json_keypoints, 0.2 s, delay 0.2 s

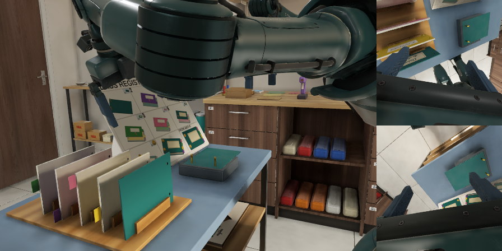R 352 -24 247, 0 0 -100, 0 100 0, 110. L 392 378 230, 12 -41 -90, -16 -91 39, 110. Base. Camera -121 743 322, 69 -69 -22, -71 -70 -3
{"right": {"points": [351.5, -24.5, 366.7, 351.5, -89.4, 246.6, 351.6, 40.6, 246.7]}, "left": {"points": [377.6, 427.6, 338.7, 381.7, 319.2, 255.9, 402.7, 436.9, 204.9]}, "base": [0.0, 0.0, 0.000]}

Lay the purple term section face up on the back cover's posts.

{"right": {"points": [351.6, -24.7, 366.4, 351.6, -89.7, 246.4, 351.7, 40.3, 246.5]}, "left": {"points": [419.7, 428.3, 318.0, 457.1, 330.2, 230.8, 400.9, 437.4, 183.2]}, "base": [-0.3, 0.0, 0.000]}
